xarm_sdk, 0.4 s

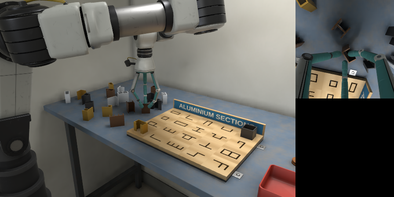R 506 -64 842, 0 0 -100, 97 -23 0, 20, tips 0 -17 199, 14 8 199, -14 8 199. Base. Camera -139 -729 1217, 66 67 -35, 71 -71 -2
arm.set_servo_cartesian([506.2, -63.9, 841.8, -179.8, -0.2, 76.7])
arm.set_gripper_position(96)
arm.move_thumb(0.0, -16.6, 199.3)
arm.move_index(14.0, 8.1, 199.2)
arm.move_middle(-13.9, 8.2, 199.2)
base.move(0.0, 0.0, 0.0)

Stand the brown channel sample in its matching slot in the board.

arm.set_servo_cartesian([506.3, -63.8, 841.9, -179.8, -0.3, 76.7])
arm.set_gripper_position(48)
arm.move_thumb(0.0, -11.2, 199.2)
arm.move_index(9.1, 5.6, 199.2)
arm.move_middle(-9.0, 5.7, 199.2)
